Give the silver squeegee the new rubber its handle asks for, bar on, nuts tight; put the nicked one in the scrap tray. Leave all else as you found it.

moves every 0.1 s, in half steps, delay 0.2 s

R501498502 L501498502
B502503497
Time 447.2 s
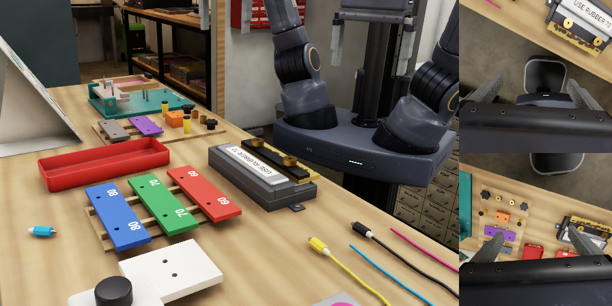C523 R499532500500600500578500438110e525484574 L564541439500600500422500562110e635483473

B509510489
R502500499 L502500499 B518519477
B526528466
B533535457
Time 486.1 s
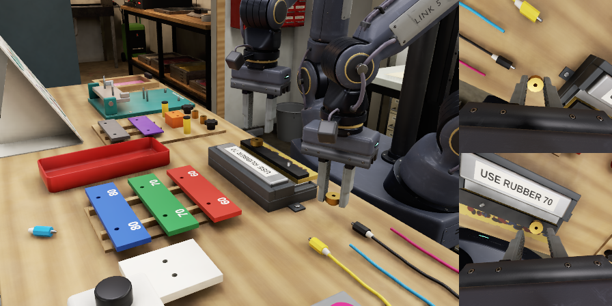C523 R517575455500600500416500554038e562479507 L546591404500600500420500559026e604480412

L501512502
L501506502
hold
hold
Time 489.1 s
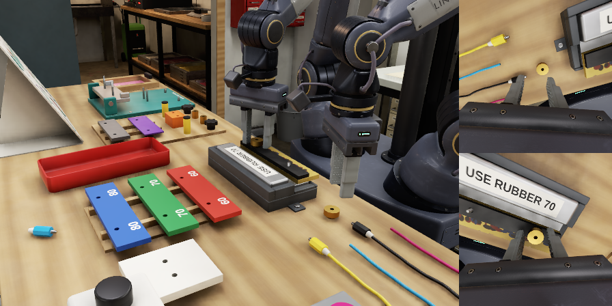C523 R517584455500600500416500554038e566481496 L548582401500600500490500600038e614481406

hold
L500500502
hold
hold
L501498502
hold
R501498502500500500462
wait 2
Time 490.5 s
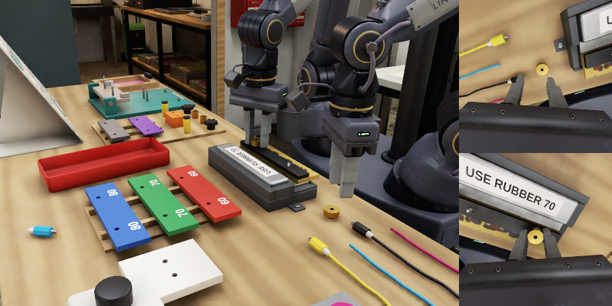C523 R517584455500600500416500554025e566481496 L548582401500600500490500599038e614481406

R502500500500476500500e502500499 L505494497500520500500
R502500500498430500500e489496510 L509486488500560500500
R502500500498392500500 L513478481500592500500
R502500500498378500500e448492543 L516474479500608500500
R502500500500378500500 L516476479500606500500
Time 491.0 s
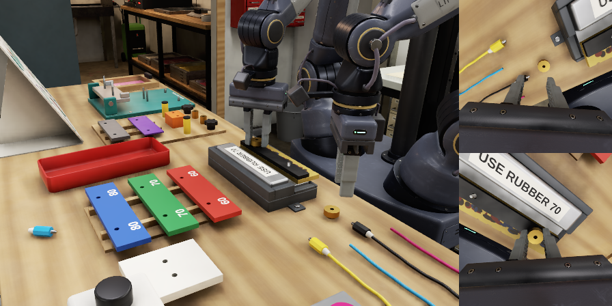C523 R517584455500600500403500524024e565481496 L549580400500600500518500598038e615481406

R502500500498378500500 L514476479500602500500
R502500500499378498500 L511480482500582500500
R502500500500376498500 L506490491500544500500
R502500500500376500500
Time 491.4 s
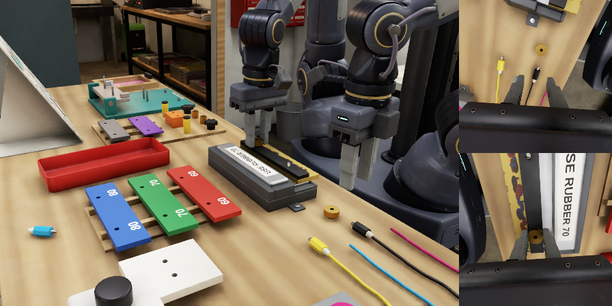C523 R517584455500600500420500440024e556479505 L552575395500600500580500560038e621482404

R501500502500378500500
R501500502500378498500
R501500502500376498500
R502500500500376500500
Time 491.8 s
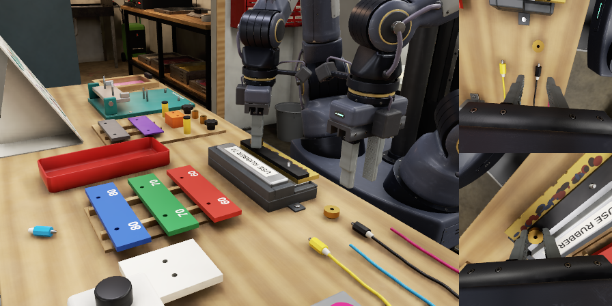C523 R517584455500600500498500400024e549480510 L552575394500600500586500550038e622483403

R502500500500378500500
R502500500500378500500
R502500500500376500500
R502500500500376498500e488502507
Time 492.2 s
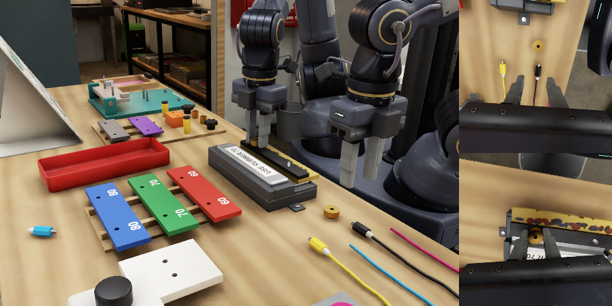C523 R517584455500600500577500436024e544481513 L552575394500600500586500550038e622483403

R502500500500376498500
R502500500500376498500 L502498500
R501500502500376500500
R501500502500378500500
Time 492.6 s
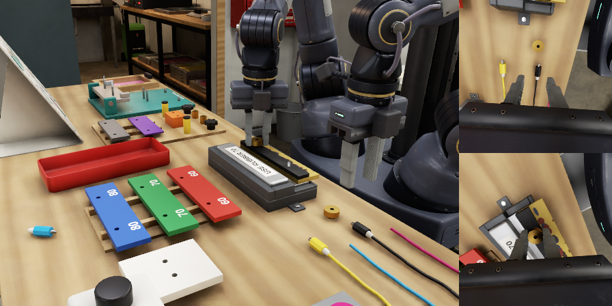C523 R517584455500600500598500520024e541481514 L552575394500600500586500550038e622483403

R501500502500378498500
R501500502500378498500
R502500500500376500500
R502500500500376500500
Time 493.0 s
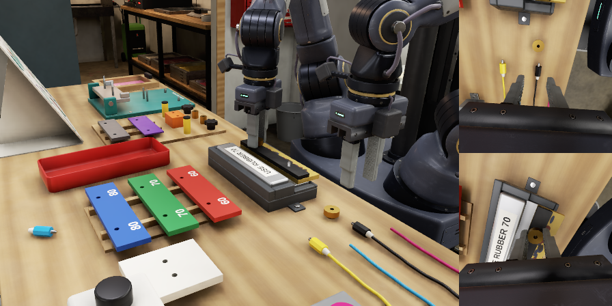C523 R517584455500600500545500589024e537482517 L552575394500600500586500550038e622483403

R502500500500378500500e491502504
R501500502500380500500
R501500502500376500500
R501500502500394500500
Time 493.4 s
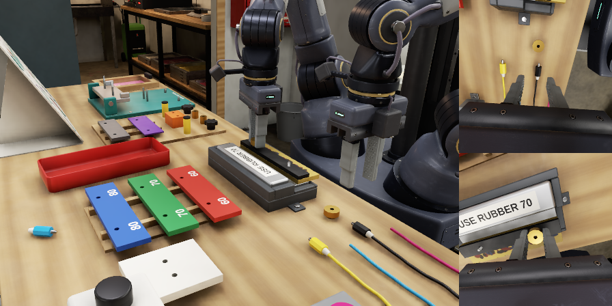C523 R517584455500600500459500591024e535483518 L552575394500600500586500550038e622483403

R501500502500430500500
R502500500500456500500
R501500502500466500500
R501500502500466498500e473512510
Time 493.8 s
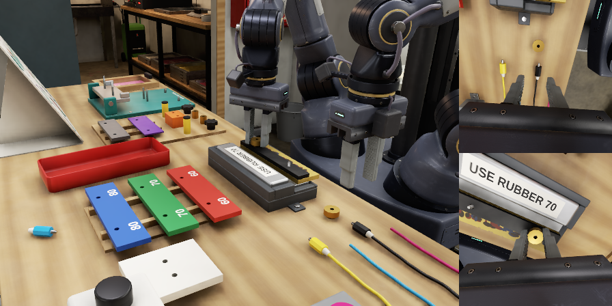C523 R517584455500600500411500546024e532484520 L552575394500600500586500550038e622483403

R501500502500466498500e443526521
R501500502500468500500e425538526
R502500500500472500500e424546524
R502500500500482500500e449534516
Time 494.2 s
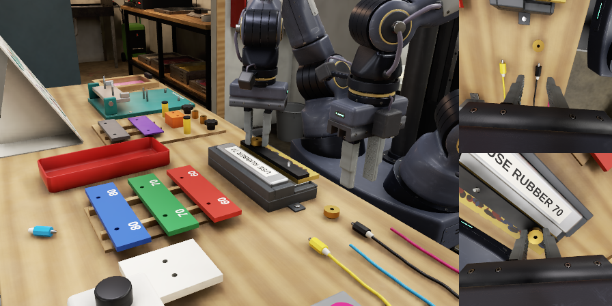C523 R517584455500600500403500523024e527487522 L552575394500600500586500550038e622483403

hold
hold
hold
R502500500500500500514
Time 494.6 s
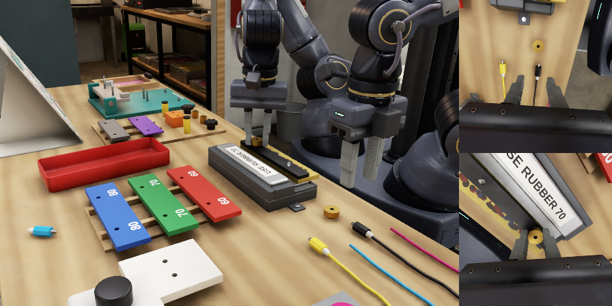C523 R517584455500600500401500512024e516493526 L552575394500600500586500550038e622483403

hold
hold
hold
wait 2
R500498502500522500500
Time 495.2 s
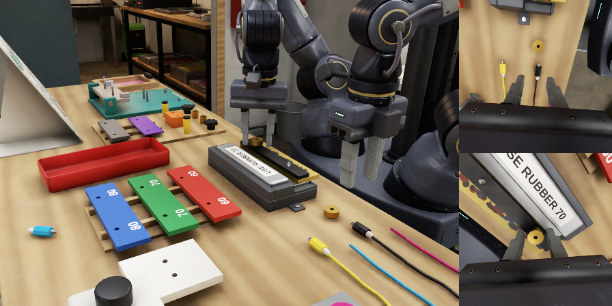C523 R517584455500600500401500512038e516493526 L552575394500600500586500550038e622483403

R500498502500570500500
R502498500500608500500
R502498500500622500500
R502498500500624502500
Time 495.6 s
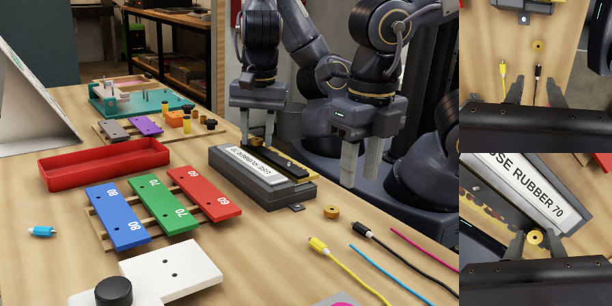C523 R517584455500600500406500533038e517492525 L552575394500600500586500550038e622483403

R502498500500624502500
R501498502500622500500
R501500502500624500500
R502500500500622500500
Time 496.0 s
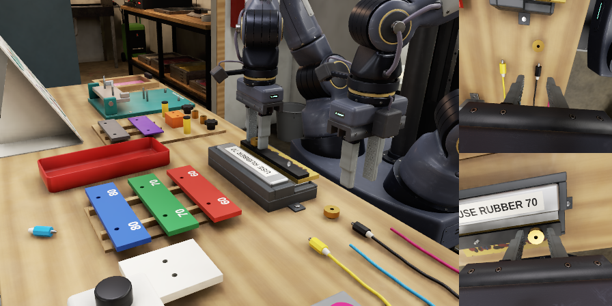C523 R517584454500600500466500594038e523489523 L552575394500600500586500550038e622483403

R502498500500622500500
R500498502500622500500
R501500502500622500500
R502500500502622500500
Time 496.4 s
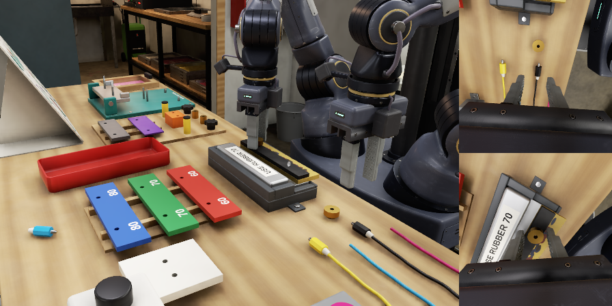C523 R517584455500600500553500585038e527487522 L552575394500600500586500550038e622483403

R502498500502622500500
R502498500500624500500
R501498502500624502500
R501500502500622500500
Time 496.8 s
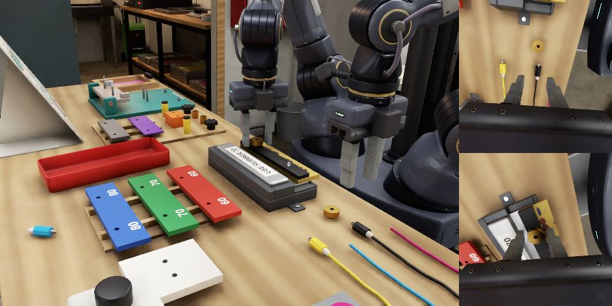C523 R517584455501600501599499512038e530485520 L552575394500600500586500550038e622483403

R502500500500624500500
R500500500500624500500
R501498502500624500500
R501498502500624500500
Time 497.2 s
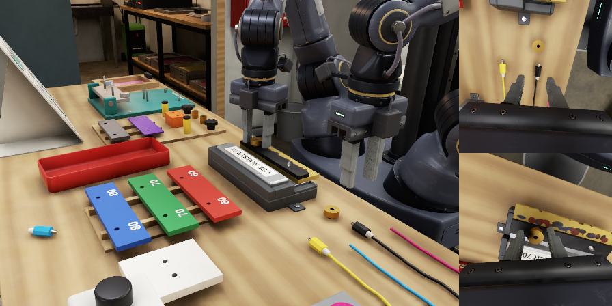C523 R517584455500600500571500430038e533484519 L552575394500600500586500550038e622483403

R501498502500624500500
R502500500502624500500
R502500500500624500500
R501498502500624502500
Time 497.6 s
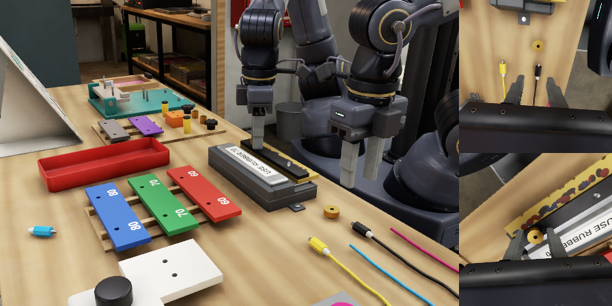C523 R517584455500600500490500401038e536483517 L552575394500600500586500550038e622483403

R501498502500622502500
R502500500500620500500
R500500500500624500500
R501498502500610500500
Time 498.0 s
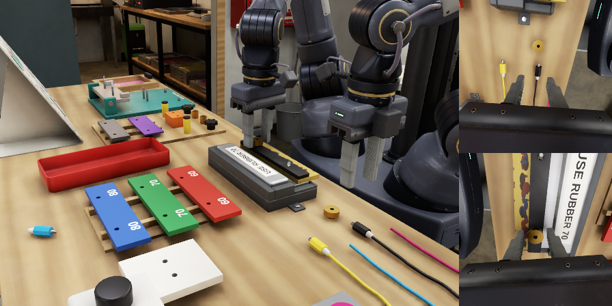C523 R517584455500600500416500446038e540482516 L552575394500600500586500550038e622483403

R501498502500578500500
R501500502500552500500e519496488
R502500500500540500500e544492472
R504498501500540500500e567490457
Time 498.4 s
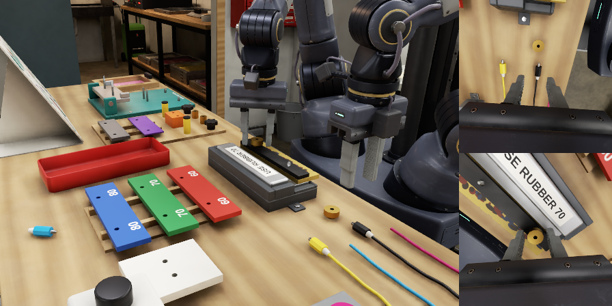C523 R517584455500600500402500519038e542481514 L552575394500600500586500550038e622483403

R502498500500540502500e574494451
R500498502500532502500e562500458
R500498502500516500500
R500498502500506500500
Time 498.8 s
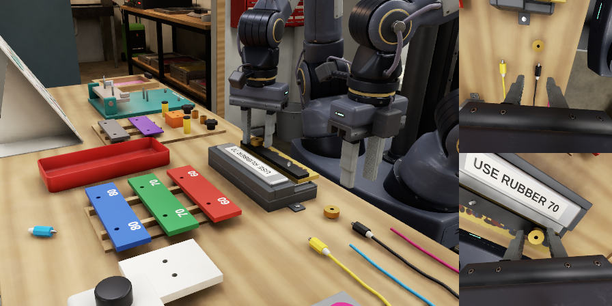C523 R517584454500600500412500548038e554479506 L552575394500600500586500550038e622482403

hold
hold
R501500502500498500462
hold
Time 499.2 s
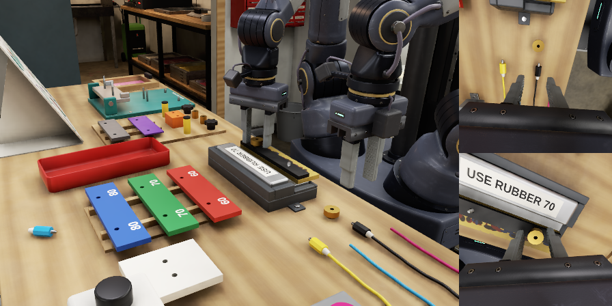C523 R517584454500600500416500555038e558479503 L552575394500600500586500550038e622483403

hold
hold
hold
hold
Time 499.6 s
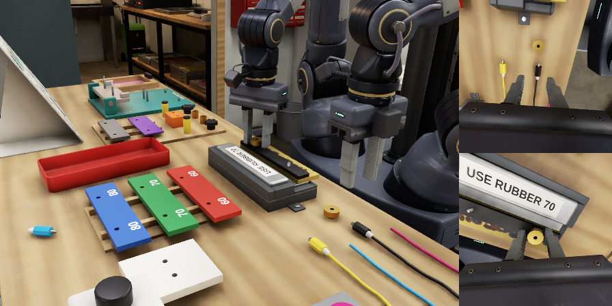C523 R517584455500600500416500554027e558479503 L552575394500600500586500550038e622483403

R501498502500478500500e507500496
R501498502500432500500
R501498502500392500500
R501498502500378500500
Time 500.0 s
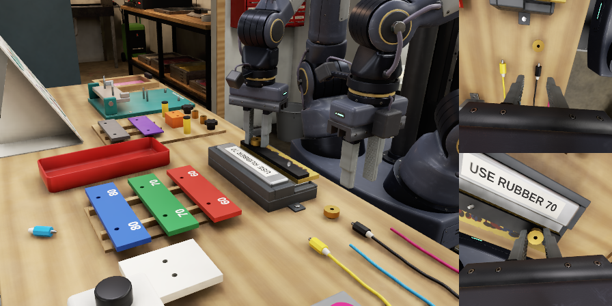C523 R517584454500600500410500543026e558479503 L552575394500600500586500550038e622483403

R500498502500376500500
R500498502500376500500
R500498502500380500500
R500498502500378500500
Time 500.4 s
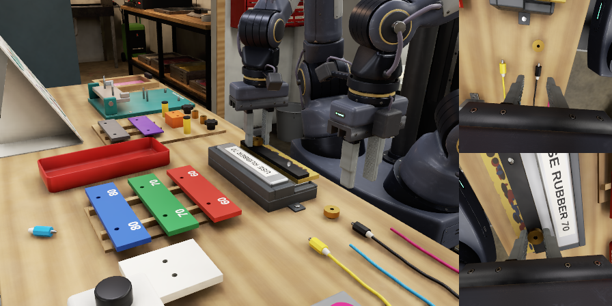C523 R517584454500600500409500458026e552479507 L552575394500600500586500550038e622483403

R500498502500376500500
R500498502500374500500
R500498502500378498500
R500498502500378498500
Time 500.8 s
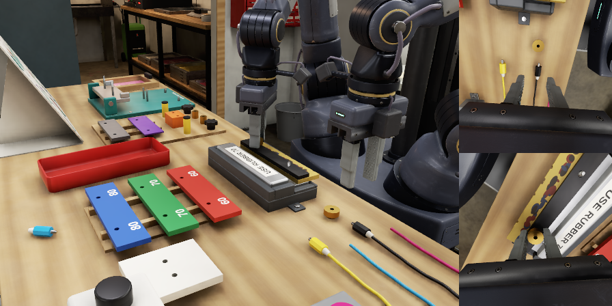C523 R517584455500600500476500403026e547480511 L552575394500600500586500550038e622483403

R500498502500376500500
R500498502500378500500
R500498502500376500500
R500498502500376500500
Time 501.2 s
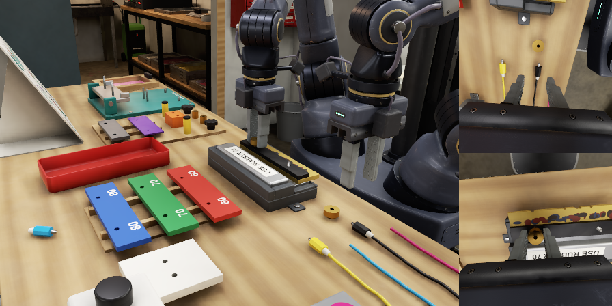C523 R517584455500600500560500420026e542481514 L552575394500600500586500550038e622483403

R500498500500378500500
R500498500500378500500
R500498500500376498500
R502498500500378498500
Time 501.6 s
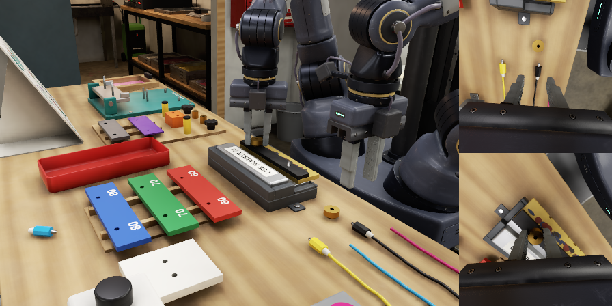C523 R517584455500600500600500498026e539482516 L552575394500600500586500550038e622483403

R502498500500376500500
R502500500500376500500
R502498500500376498500e491504504
R501498502500378498500
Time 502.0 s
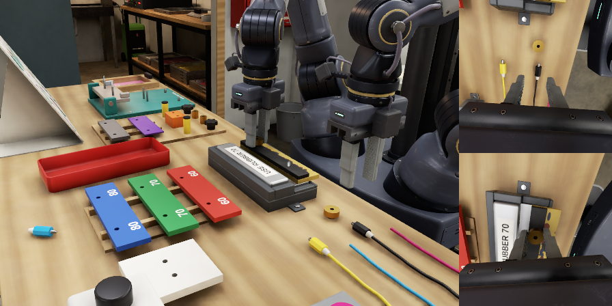C523 R517584455499600500564500577026e536483518 L552575394500600500586500550038e622483403

R501498502500378498500
R501498502500376500500
R501498502500376500500
R501498502500376500500
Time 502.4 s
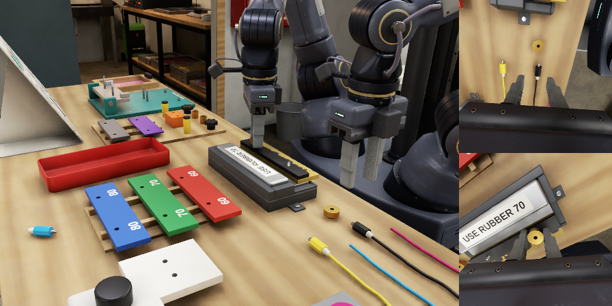C523 R517584455500600500480500598026e533484519 L552575394500600500586500550038e622483403

R501498502500402500500
R501498502500448500500
R501498502500484500500
R501498502500498500500
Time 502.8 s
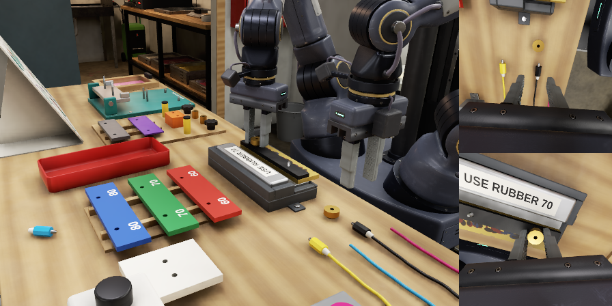C523 R517584455500600500420500560026e530485521 L552575394500600500586500550038e622483403

hold
hold
R501498502500500500512
hold
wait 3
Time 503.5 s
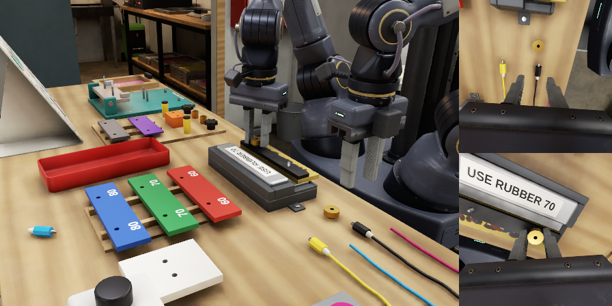C523 R517584454500600500416500554026e530485521 L552575394500600500586500550038e622483403

hold
R502500500500522500500
R501500502500570500500
R501500502500608500500
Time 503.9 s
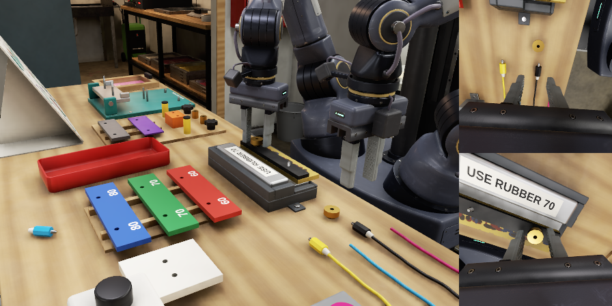C523 R517584455500600500416500555038e530485521 L552575394500600500586500550038e622483403

R502498500500620500500
R502498500500624500500
R500498500501622502500
R501500502502624500500
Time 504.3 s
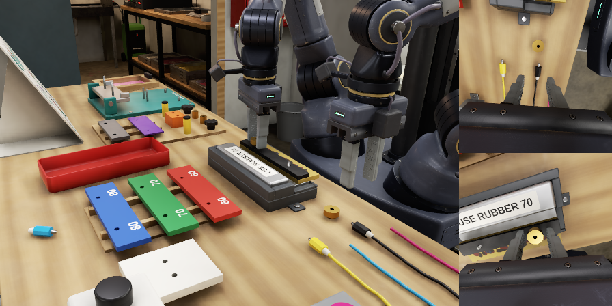C523 R517584455500600500477500597038e532484520 L552575394500600500586500550038e622483403

R501500502500624500500e519492488
R501498502500622502500
R502498500500624502500
R502500500500622500500
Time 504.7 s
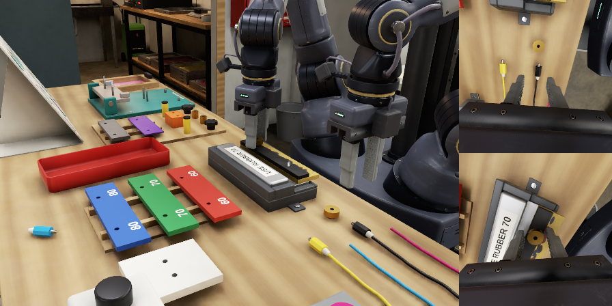C523 R517584455500600500562500578038e535483518 L552575394500600500586500550038e622483403

R502500500500622500500
R501498502500622500500
R501498502500622500500
R501498502500620500500
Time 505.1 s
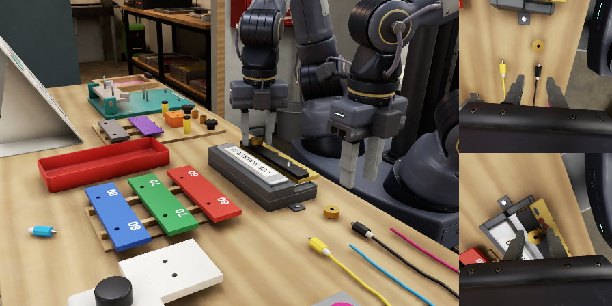C523 R517584455500600500599500511038e538482516 L552575394500600500586500550038e622483403

R502500500500624500500
R502500500500622500500
R500498502500624500500
R501498502500626502500
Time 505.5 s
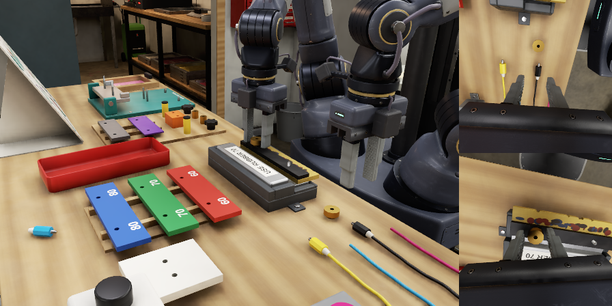C523 R517584455500600500563500422038e541481515 L552575394500600500586500550038e622483403

R502498500500622502500e524496487
R502498500500622500500
R501498502500622500500
R501500502500624500500
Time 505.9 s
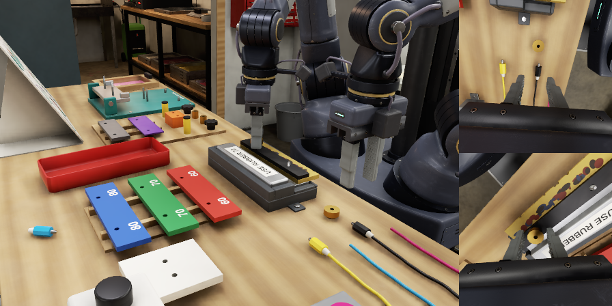C523 R517584455500600500478500402038e545480512 L552575394500600500586500550038e622483403

R501500502500624500500
R500498502500622500500
R502498500500620502500
R502500500500624502500e537498474
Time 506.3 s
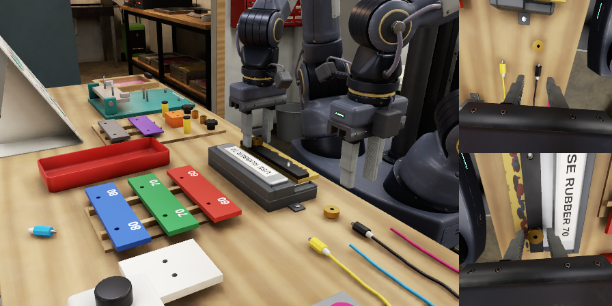C523 R517584455500600500410500456038e550480509 L552575394500600500586500550038e622483403

R501500502500624500500e556500456
R501500502500602500500e567504447
R502498500500556500500
hold
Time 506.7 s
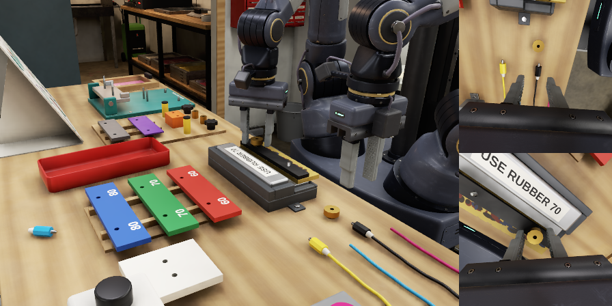C523 R517584455500600500409500542038e558479504 L552575394500600500586500550038e622483403

hold
hold
R501498502500498502462
hold
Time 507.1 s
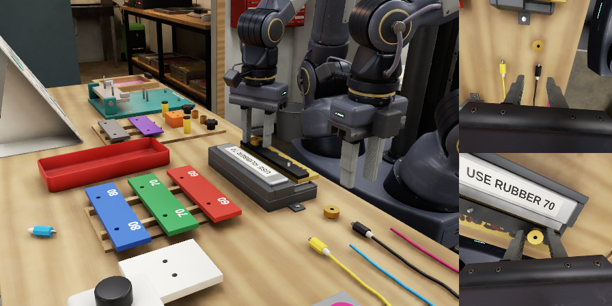C523 R517584455500600500416500554038e563480499 L552575394500600500586500550038e622483403

R501500502500500500500
hold
hold
R500498502
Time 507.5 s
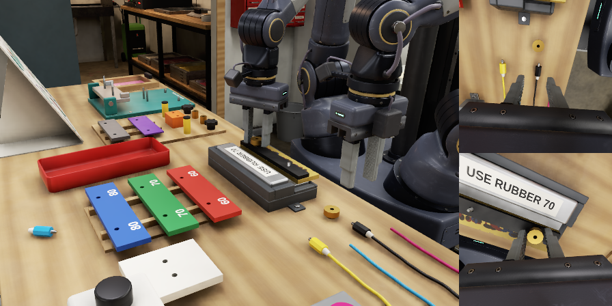C523 R517584455500600500416500554027e563480499 L552575394500600500586500550038e622483403

R500498502500478500500e505502495
R500498502500430500500
R500498502500392500500
R500498500500378500500
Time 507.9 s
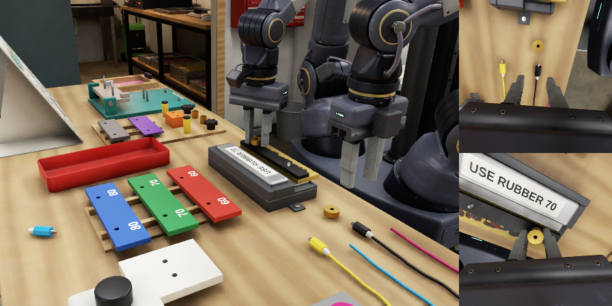C523 R517584455500600500410500544026e563480499 L552575394500600500586500550038e622483403

R500498500500380500500
R502498500500378500500
R502498500498378500500
R502498500499374498500
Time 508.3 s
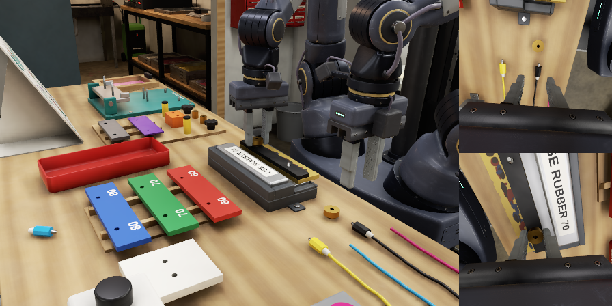C523 R517584455500600500409500459026e556479505 L552575394500600500586500550038e622483403

R502498500500378498500
R502498500500378500500
R501498502500376500500
R501498502500376500500
